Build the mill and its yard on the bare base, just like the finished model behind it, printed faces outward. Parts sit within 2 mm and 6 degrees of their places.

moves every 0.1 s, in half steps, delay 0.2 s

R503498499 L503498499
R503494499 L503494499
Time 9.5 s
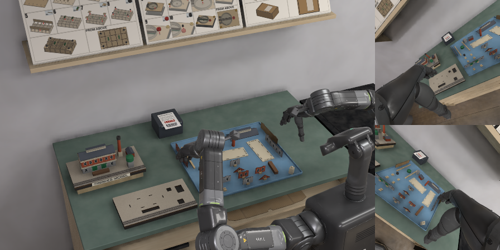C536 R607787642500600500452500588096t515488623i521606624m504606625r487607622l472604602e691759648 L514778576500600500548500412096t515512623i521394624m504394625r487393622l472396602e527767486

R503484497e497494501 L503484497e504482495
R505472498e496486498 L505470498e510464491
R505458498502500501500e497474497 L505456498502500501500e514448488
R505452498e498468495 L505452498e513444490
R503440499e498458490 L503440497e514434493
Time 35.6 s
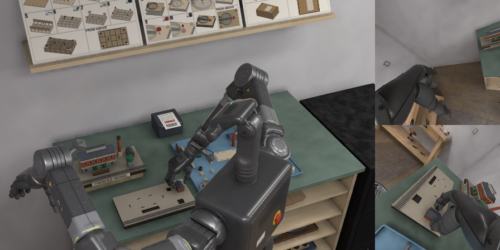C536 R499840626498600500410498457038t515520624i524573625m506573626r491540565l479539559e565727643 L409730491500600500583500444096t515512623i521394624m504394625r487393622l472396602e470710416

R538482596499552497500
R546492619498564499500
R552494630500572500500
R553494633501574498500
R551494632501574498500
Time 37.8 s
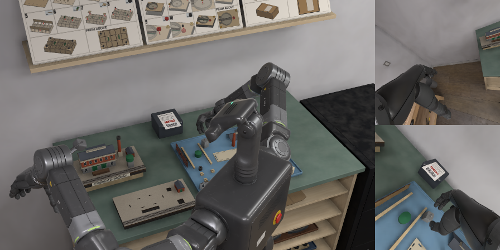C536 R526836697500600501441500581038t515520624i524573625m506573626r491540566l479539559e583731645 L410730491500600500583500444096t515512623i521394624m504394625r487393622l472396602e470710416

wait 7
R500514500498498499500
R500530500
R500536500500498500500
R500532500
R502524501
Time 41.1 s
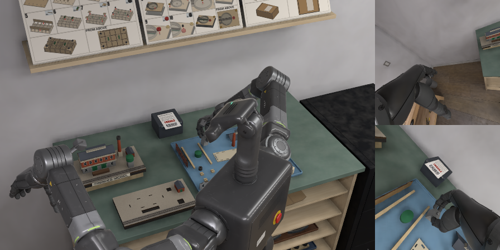C536 R526839697500600500440500580020t515530624i523566625m506565625r491540563l479539556e583734645 L410730491500600500583500444096t515512623i521394624m504394625r487393622l472396602e470710416

Rr500500497l500500498
Rt500511497r500500497l500500498
hold
Rl501499500
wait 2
Rl501499501
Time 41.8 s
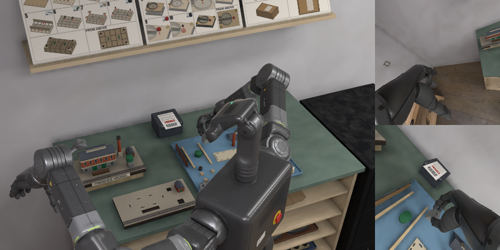C536 R527837697500600500440500580020t515530624i523565625m506564625r491540558l480538554e583732645 L410730491500600500583500444096t515512623i521394624m504394625r487393622l472396602e470710416

Rt501511497
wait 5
R495496485500494500500
R491492470500486500500
R487488449500478500500
R481486431500470500500
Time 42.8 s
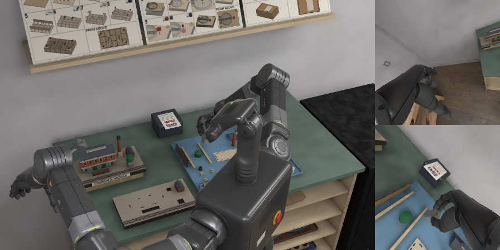C536 R526837696500600500438500579020t515530624i523565625m506564625r491540558l480538554e584732645 L410730491500600500583500444096t515512623i521394624m504394625r487393622l472396602e470710416

R476486408500462500500
R471484393500454500500
R466482380500448500500
R465482375498444499500
R464482372498444499500
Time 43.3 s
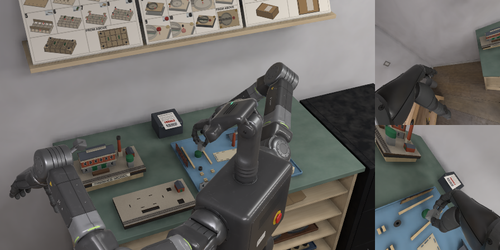C536 R520834675500600501417500555020t515530624i523565625m506564625r491540558l480538554e591729642 L410730491500600500583500444096t515512623i521394624m504394625r487393622l472396602e470710416

R464482372498444499500
R464482372500444500500
R466482373500444500500
R465484375498446499500
R465488377498446499500
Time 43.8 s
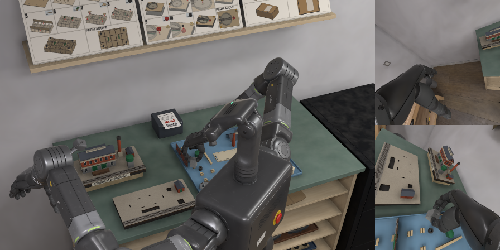C536 R511829642500600501400500509020t515530624i523565625m506564625r491540558l480538554e586723641 L410730491500600500583500444096t515512623i521394624m504394625r487393622l472396602e470710416

R468498385498450499500
R473510402499456502500
R479528424499466502500
R486542444499476502500
R492544466498484499500
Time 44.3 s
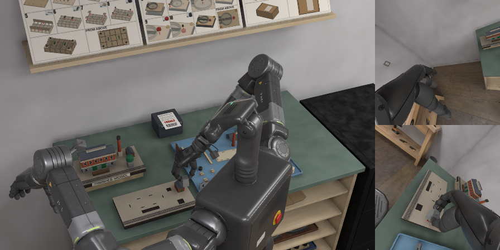C536 R503829614500600502406501467020t515530624i523565625m506564625r491540558l480538554e571723643 L409730491500600500583500444096t515512623i521394624m504394625r487393622l472396602e470710416

R496538483
R498528495499498502500
R501520498499500502500
hold
R501502503
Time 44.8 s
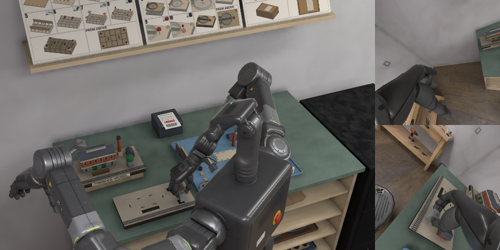C536 R501839607500600501410500457020t515530624i523565625m506564625r491540558l480538554e567733645 L409730491500600500583500444096t515512623i521394624m504394625r487393622l472396602e470710416

hold
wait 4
R502500501
hold
R502500501
hold
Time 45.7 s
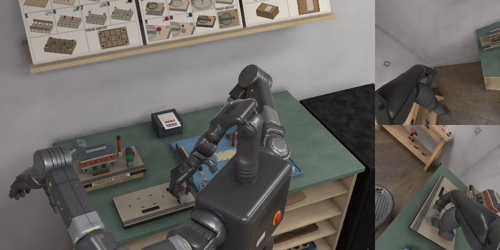C536 R502840607500600501409500458020t515530624i523565625m506564625r491540558l480538554e567734646 L409730491500600500583500444096t515512623i521394624m504394625r487393622l472396602e470710416

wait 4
R499500502
R497500501
R495502502500502500500
R496502500
R497504501
hold
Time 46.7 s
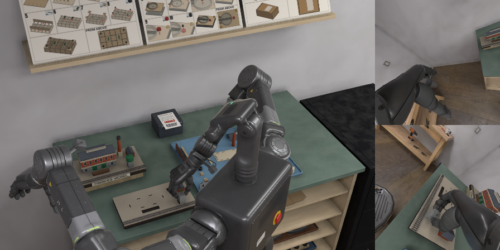C536 R501840607500600501409500458020t515530624i523565625m506564625r491540558l480538554e567735646 L409730491500600500583500444096t515512623i521394624m504394625r487393622l472396602e470710416

R499502502
R499504502
hold
R501506503e494500500
Re490498498
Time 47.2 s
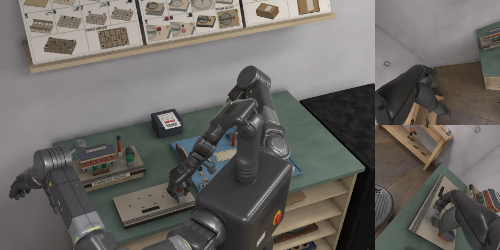C536 R500841607500600501409500458019t516530624i523565625m506564625r491540558l480538554e566735646 L410730491500600500583500444096t515512623i521394624m504394625r487393622l472396602e470710416

R504508502
R502498501
hold
hold
hold
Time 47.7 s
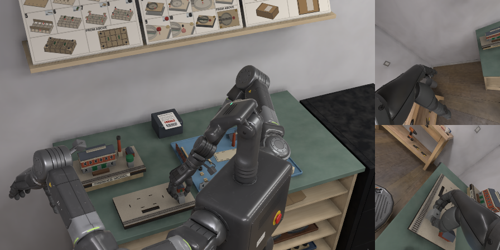C536 R500841608500600501409500458019t516530624i523565625m506564625r491540558l480538554e565734645 L409730491500600500583500444096t515512623i521394624m504394625r487393622l472396602e470710416

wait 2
R502496501
R502494501
R502490501
R502490501
R505492498
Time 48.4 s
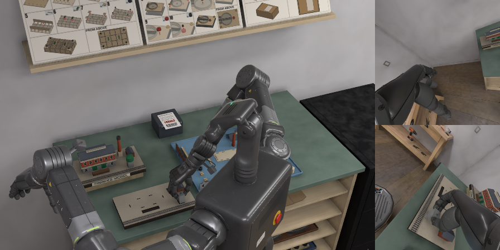C536 R500840608500600501409500458017t516532624i523564625m506563625r491540558l480538554e565733645 L409730491500600500583500444096t515512623i521394624m504394625r487393622l472396602e470710416

R510496496
R510500498
hold
hold
R499500502
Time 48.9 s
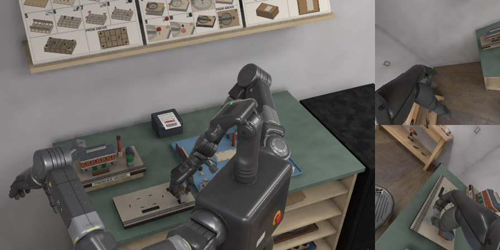C536 R502839607500600501409500458017t516532624i523564625m506563625r491540558l480538554e566733645 L410730491500600500583500444096t515512623i521394624m504394625r487393622l472396602e470710416

hold
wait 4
R500500500501496503500
R498502499503492508500
R496504500504492510500
R497504501
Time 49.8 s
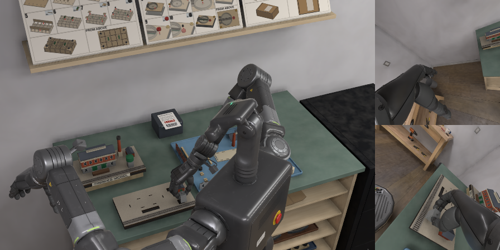C536 R501840607499600501410499457017t516532624i523564625m506563625r491540558l480538554e567734646 L409730491500600500583500444096t515512623i521394624m504394625r487393622l472396602e470710416

R497504501501498503500
Re490498498
R497502501
R497502501
Re486494498
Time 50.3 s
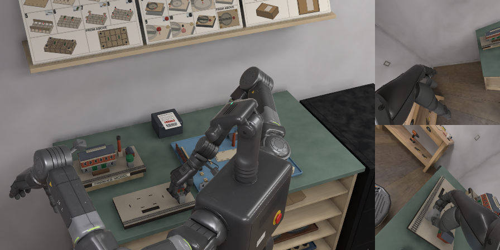C536 R500841607495600503411497454017t516532624i523564625m506563625r491540558l480538554e567736646 L410730491500600500583500444096t515512623i521394624m504394625r487393622l472396602e470711416

R502504501
R502502501
R503506499e490498498
R502504501e486494496
Re486494496
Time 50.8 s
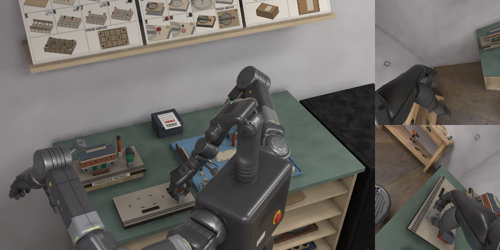C536 R500842607495600503411497454017t516532624i523564625m506563625r491540558l480538554e565735646 L409731491500600500583500444096t515512623i521394624m504394625r487393622l472396602e470710416

R500502500
hold
hold
hold
hold
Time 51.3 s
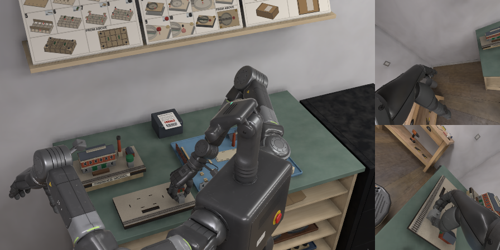C536 R500843607495600503411497454018t516530624i523565625m506563625r491540558l480538554e563734645 L410730491500600500583500444096t515512623i521394624m504394625r487393622l472396602e470710416

hold
Rt500506499i500498500m500497499l500500501
Rt500501500i500499500m500499500l500500501
Rt500499500i500501500m500501500l501500500
Ri500502500m500502500l501500500
Rt500499500i500503500m500503500
